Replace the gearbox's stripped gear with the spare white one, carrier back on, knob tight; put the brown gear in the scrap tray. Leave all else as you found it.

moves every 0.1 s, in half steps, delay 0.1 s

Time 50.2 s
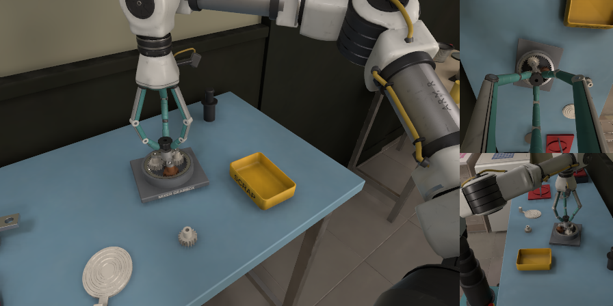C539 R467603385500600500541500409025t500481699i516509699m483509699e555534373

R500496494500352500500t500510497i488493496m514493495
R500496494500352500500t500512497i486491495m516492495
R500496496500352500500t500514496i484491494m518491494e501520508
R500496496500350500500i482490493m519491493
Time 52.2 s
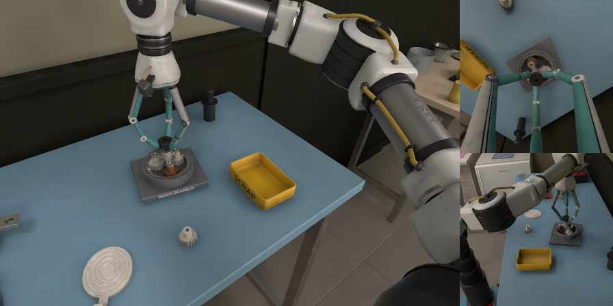C539 R467603385500600500412500548025t500481699i517509699m483510699e554547377

Rt500512496i485491494m516492494
Rt500511497i486492495m515493495
Rt500510497
Rt500508498i490494496m511494496
R498496496500496500500t500503499i496498499m504498499
R498498496t500499500i501500500m499500500
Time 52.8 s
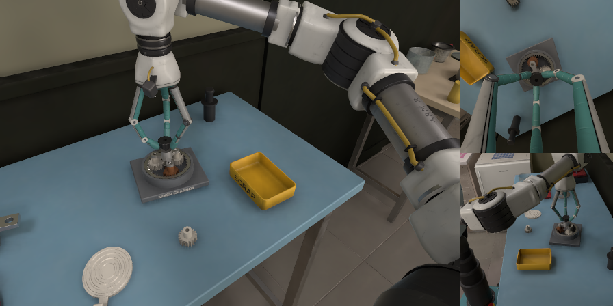C539 R467603385500600500412500547025t500481699i517510699m483510699e554547377

Rt500499500i501501500m499501500
R500498498500506500500t500499500i502501500m499501500
R500498498500528500500t500498500i502501500m499501500e502492498
R500500498500556500500t500496500i503502500m497502500
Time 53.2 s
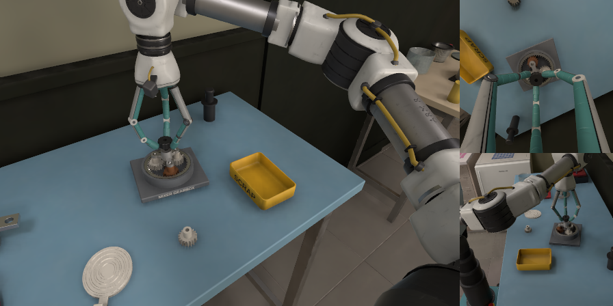C539 R466603385500600500413500549031t500479699i519511699m481511700e554547377

R500498496500590500500
R500498496500618500500i502501500
R500498496500636500500t500499500
R500500496500644500500t500499500
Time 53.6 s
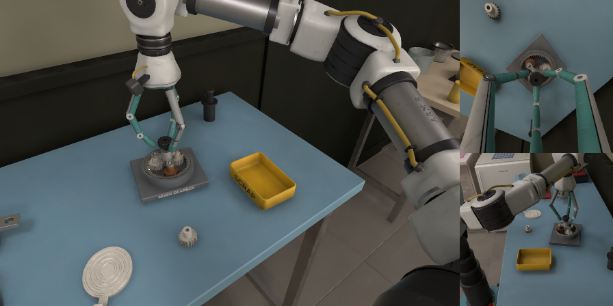C539 R467603385500600500454500589037t500475699i521512699m478512700e554545377

R498498496500646500500
R498496496500648500500
R500496496500648500500i501500500e506482496
R500498498500648500500
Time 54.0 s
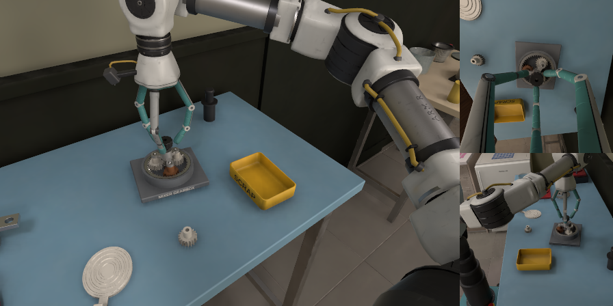C539 R466603385500600500524500597038t500474699i522512699m478512700e554543376

R500498498500648500500
R500500496500648500500
R498498498500648500500
R500498496500648500500
